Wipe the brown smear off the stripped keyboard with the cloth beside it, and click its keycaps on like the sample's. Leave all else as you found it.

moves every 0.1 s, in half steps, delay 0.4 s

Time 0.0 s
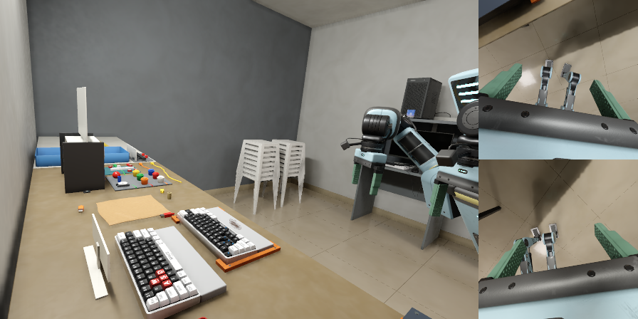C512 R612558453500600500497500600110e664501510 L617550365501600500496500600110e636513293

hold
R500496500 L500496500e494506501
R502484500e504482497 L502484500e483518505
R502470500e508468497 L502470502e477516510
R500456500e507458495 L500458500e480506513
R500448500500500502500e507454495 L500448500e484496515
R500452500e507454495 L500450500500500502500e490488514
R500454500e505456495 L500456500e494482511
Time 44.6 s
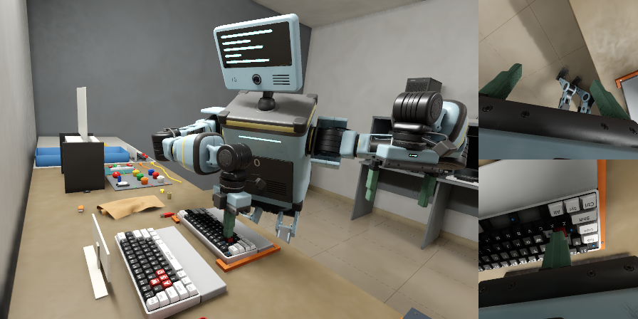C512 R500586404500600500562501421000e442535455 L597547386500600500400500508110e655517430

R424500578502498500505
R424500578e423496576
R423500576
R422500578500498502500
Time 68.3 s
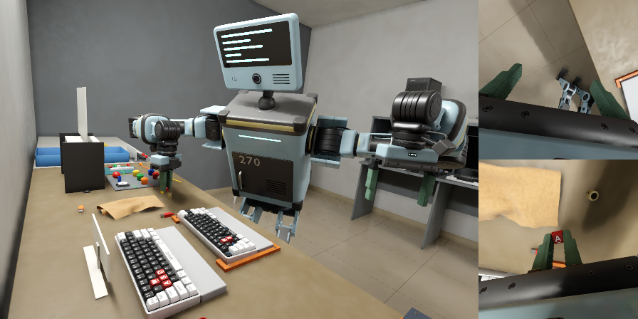C512 R441579463500600500540500592017e391530522 L596546387500600500400500508110e655516430

R578500422498462500500
R578500422498464498500
R578500422500464498500
R577500424500464500500
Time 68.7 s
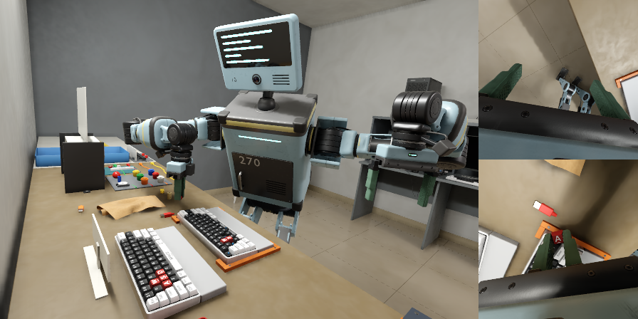C512 R458579445500600500513500599017e399532495 L596546387500600500400500508110e655517430

R576500422498464500500
R577500424498464498500
R575502425498462498500
R567506430498464500500
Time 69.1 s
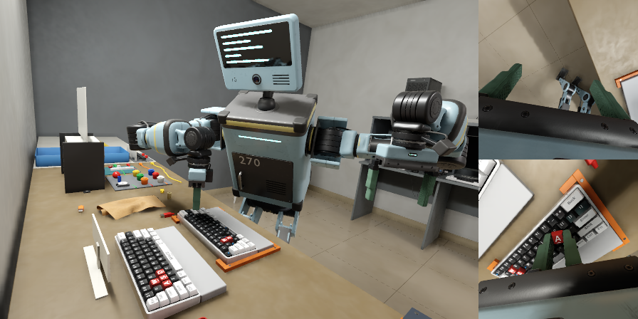C512 R475579428500600500485500599017e414533475 L596546387500600500400500508110e655517430

R561514437498466500500
R548522449498474498500
R532528462500482498500
R515520479500490500500
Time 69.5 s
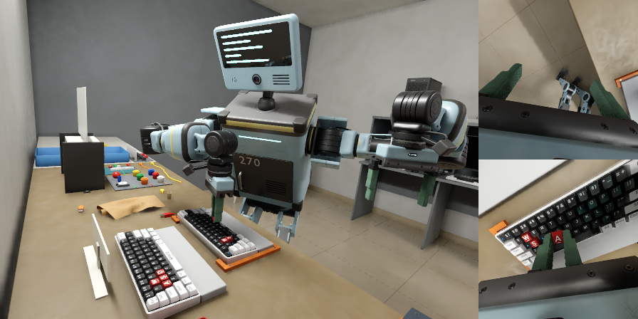C512 R492580411500600500457500591017e432532460 L596546387500600500400500508110e655517430

hold
hold
hold
R498506500
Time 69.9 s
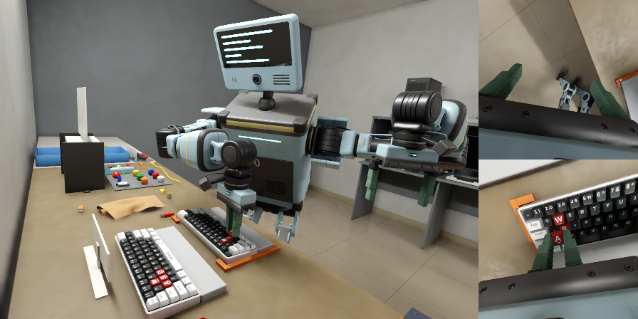C512 R503584400500600500440500580017e447533453 L597546387500600500400500508110e655517430

R498512500
R498512500
R500508500500500500510
R500504500500500500505
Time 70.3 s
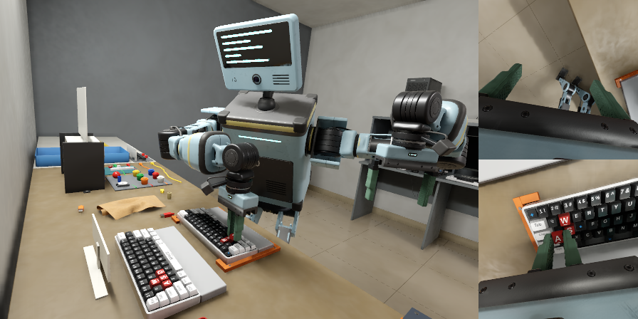C512 R504585399500600500439500579017e448533453 L596546387500600500400500508110e655517430

hold
hold
hold
R500496500
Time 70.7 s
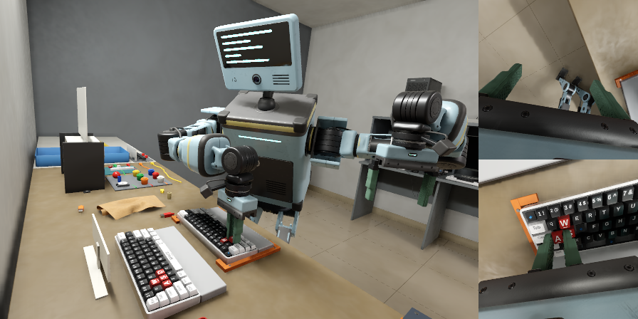C512 R504587399500600500439500579021e448534453 L596546387500600500400500508110e655517430

R500492500
R500492500
hold
hold
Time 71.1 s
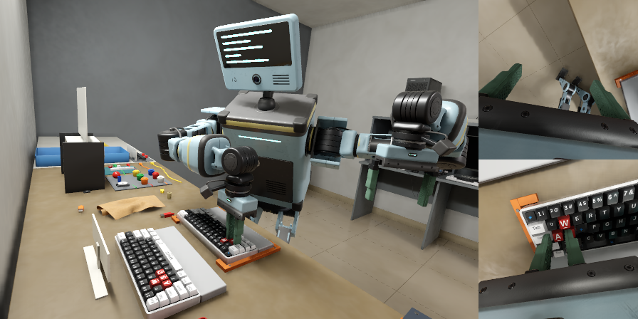C512 R504587399500600500439500579022e448534453 L596546387500600500400500508110e655517430

hold
R500500500500500500478
hold
hold
hold
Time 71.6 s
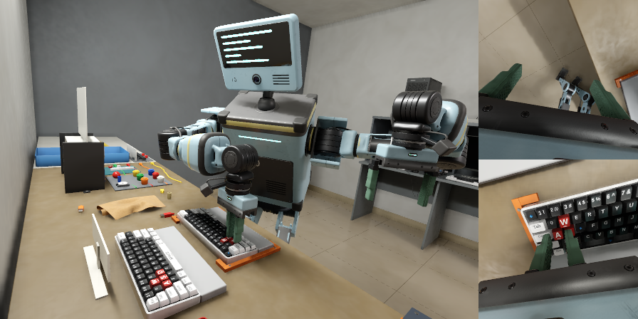C512 R504586399500600500439500579022e448533453 L596546387500600500400500508110e655517430

R500502500
R500508500
R500514500
R502518500
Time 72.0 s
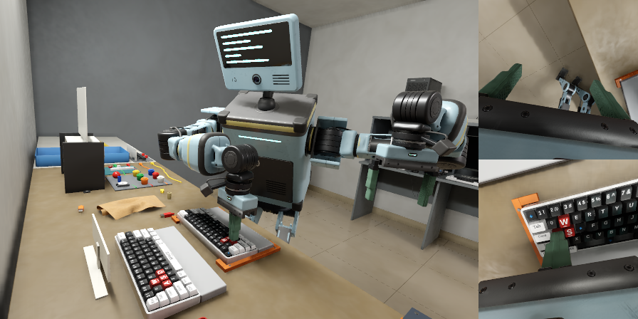C512 R504586399500600500439500579000e448533453 L596546387500600500400500508110e655517430

R502524500
R500532500
R502534500
hold
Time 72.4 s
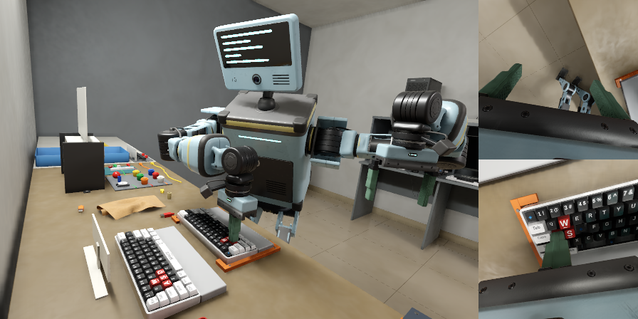C512 R504587399500600500439500579000e448534453 L596546387500600500400500508110e655517430

hold
R500506502
R495480507502502498500
R474460529500508498500
R450452553500516500510
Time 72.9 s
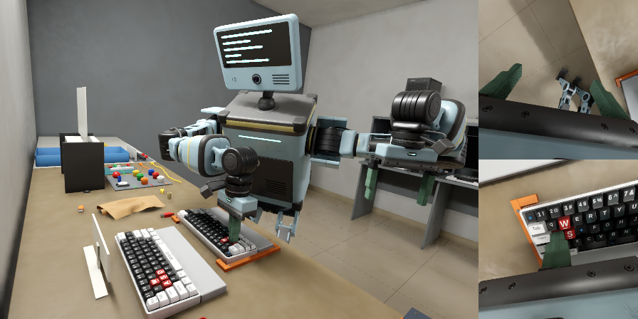C512 R503587399500600499439501579000e448534453 L596546387500600500400500508110e655517430

R433470570500520500507
R425488575500520500504
R425498575502520500500
R426500577502520500500
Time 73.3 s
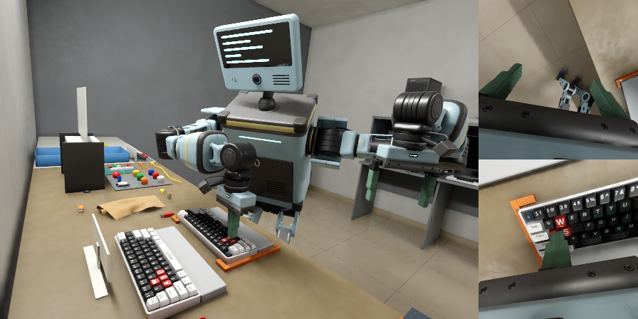C512 R501583402500600500441501581000e444532454 L597547386500600500400500508110e655517429

R424500580502520500500e419498572
R424500578502520502504
R426500577500520502500
R426502577500518500503
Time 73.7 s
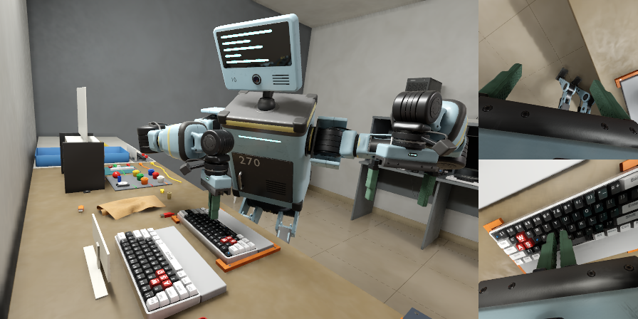C512 R486579417501600499454501589007e425532465 L596546387500600500400500508110e655517430

R426502577502518500500
R426500577502518500500
R426500577502518500500
R426500577502520502505
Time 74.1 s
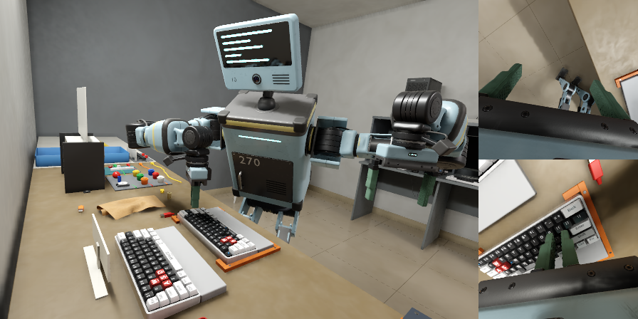C512 R471579432500600499466501594011e408532482 L596546387500600500400500508110e655517430

R427500575500520502500e469484617
R425500575500518500500e478482625
R426500577500518500500e489484630
R426502577502520500505e501480626
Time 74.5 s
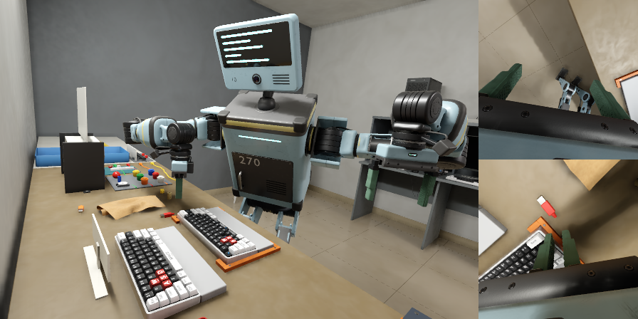C512 R453579452501600499481501598014e396532504 L596546387500600500400500508110e655517430

R428502577502520502500
R427500575500518502500
R426498577500518500500
R426500577500518500500
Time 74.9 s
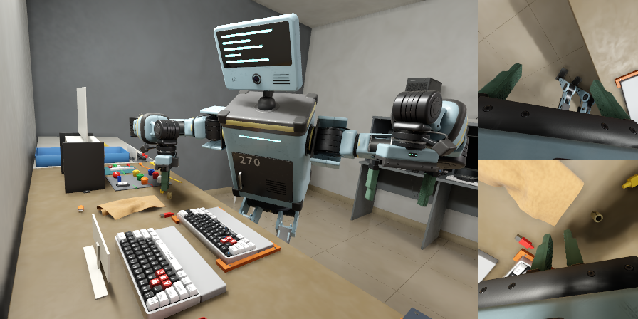C512 R436579468501600499496501600019e391529532 L596546387500600500400500508110e655517430

R425500575500520502500
R427500575502520500500e547484587
R427500575502518500500
R426500577500518500500
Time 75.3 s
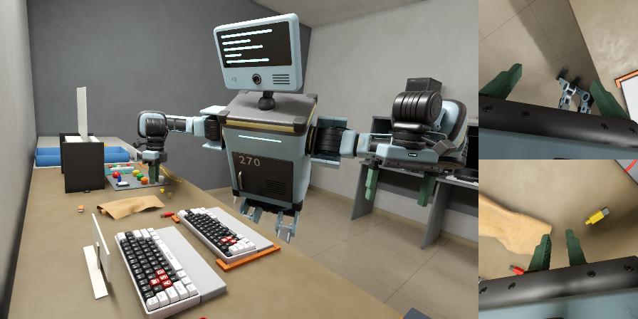C512 R420579485501600499510501599024e395523559 L596546387500600500400500508110e655517430

R426500577500520502500
R427498575500520502500
R427500575500518500500e539492540
R427500575500518500500e531498529
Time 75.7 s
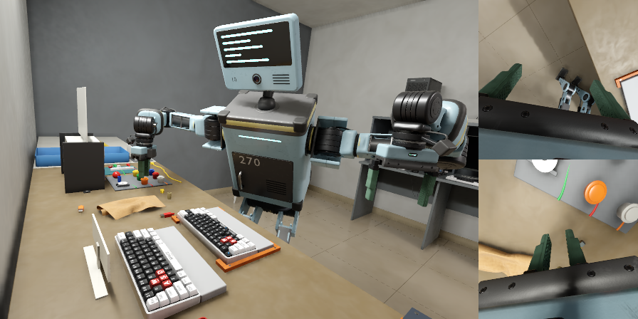C512 R403579502501600499525500597024e405519579 L596546387500600500400500508110e655517430

R426500577502518500500e527500526
R426498577502520500500
R427500575500520502500
R425500575500518502500
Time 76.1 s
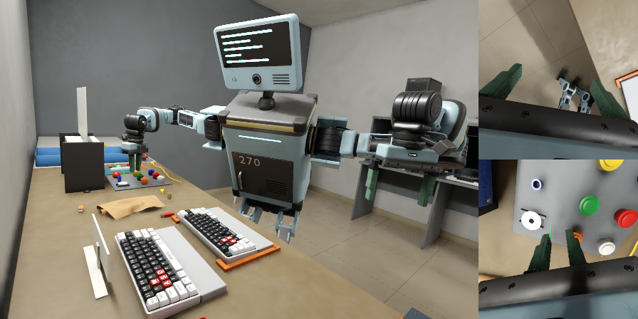C512 R387579519500600499539501592024e415515591 L597546387500600500400500508110e655517430

R427500575500518500500e500502500
R426500577500520500500e495506497
R427500575500520502500e488508492
R425500575500518502500e484508487
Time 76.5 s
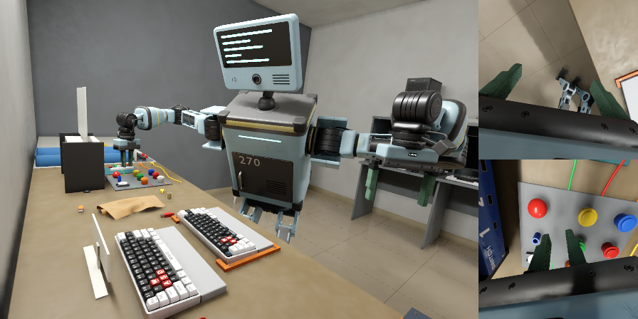C512 R370579536500600499552500585024e420514595 L596546387500600500400500508110e655517430

R425502575500518500500e474508478
R425506575500520500500e471510472
R429520571500520502500e464512465
R434532566502520502500e461520458
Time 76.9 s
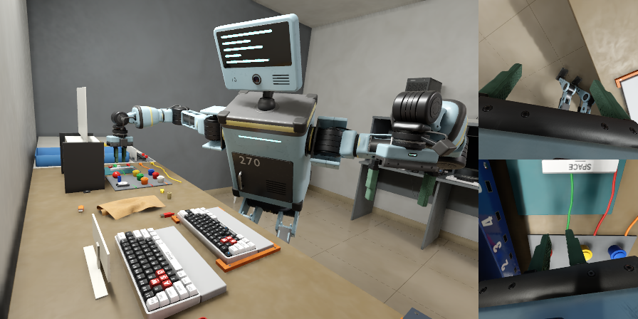C512 R354579553500600499564500577024e419515594 L596546387500600500400500508110e655517430

R449538549502516502500
R466538530500510500500
R482524513500506500500
R494508503
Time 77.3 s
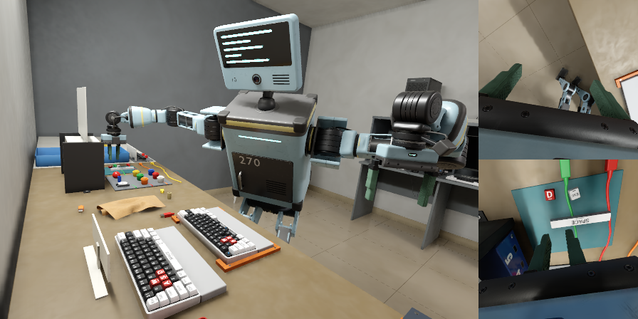C512 R340580567501600499573500568024e413518588 L596546387500600500400500508110e655517430

hold
hold
R500514500500500502500
R500528500502500502500
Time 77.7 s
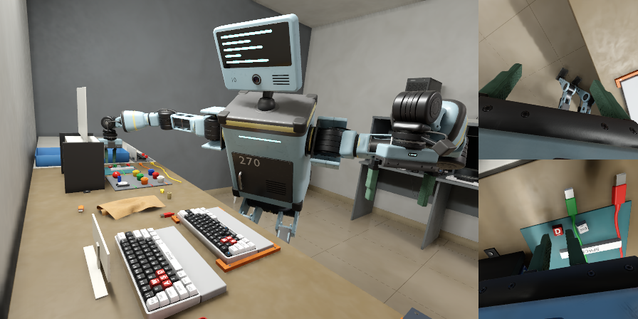C512 R330588577501600499580500560024e406521580 L596546387500600500400500508110e655517430

R502528500
R502520498
R500510500
hold
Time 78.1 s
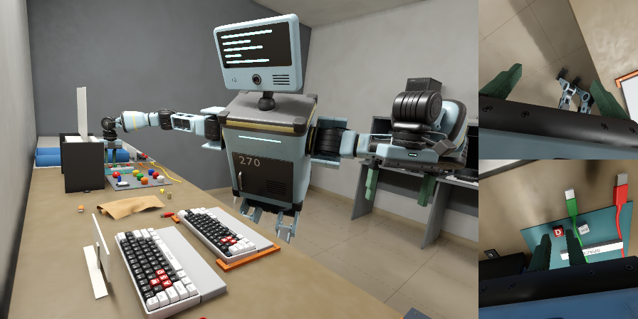C512 R330589577500600499580500560024e406522581 L596546387500600500400500508110e655517430

hold
R500500500500500500490
hold
hold
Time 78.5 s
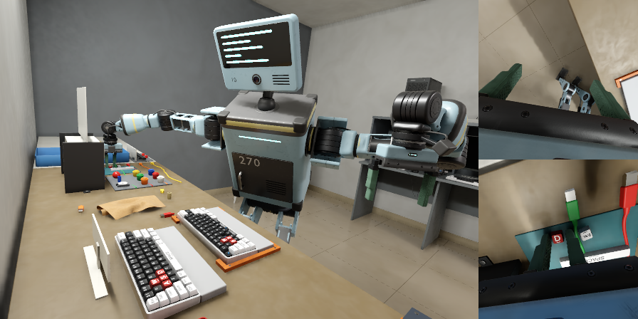C512 R330594577500600500580500560024e406522580 L596546387500600500400500508110e655517430

R500500500500500500496
hold
hold
hold
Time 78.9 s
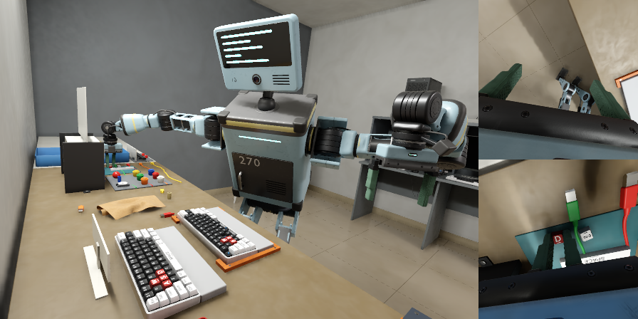C512 R330594577500600500580500560017e406522580 L596546387500600500400500508110e655517430

R500492500
R500482500
R500470500
R502464500
R500476500
R500492500
hold
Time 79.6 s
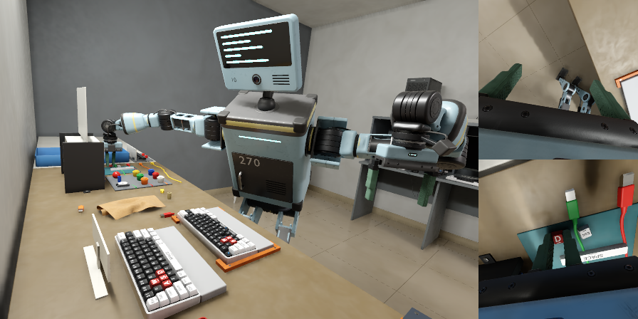C512 R330591577499600501580500560017e406522580 L596546387500600500400500508110e655517430

R500500500
R502496500500498500500
R514480488500494500500
R530464471500490500500e526490532
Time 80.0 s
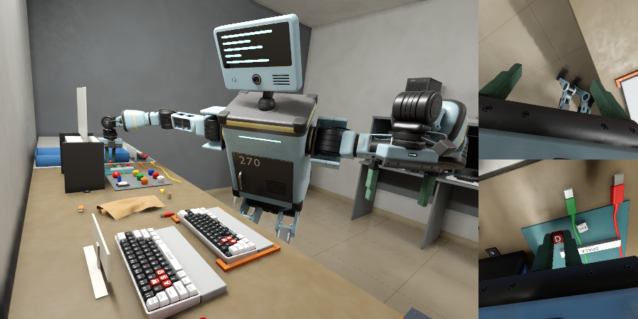C512 R330587577500600500580500560017e407520581 L596546387500600500400500508110e655517430

R550462449500484500500
R566472432500478500500
R573486425500476500500
R576496420500478498500e531492527
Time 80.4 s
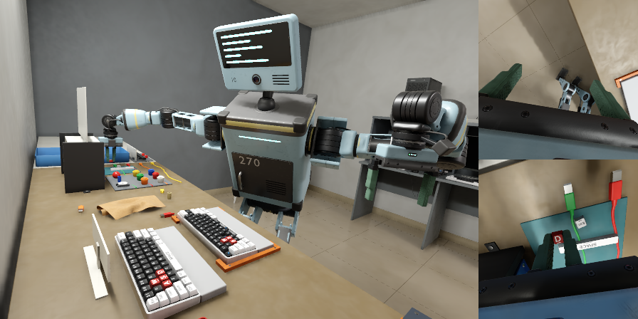C512 R332584575500600501578500562017e408519583 L596546387500600500400500508110e655517430

R578500418500480498500e524496520
R576500419500480498500e516496513
R576502420500480498500e512498510
R578502420500480498500e502498502
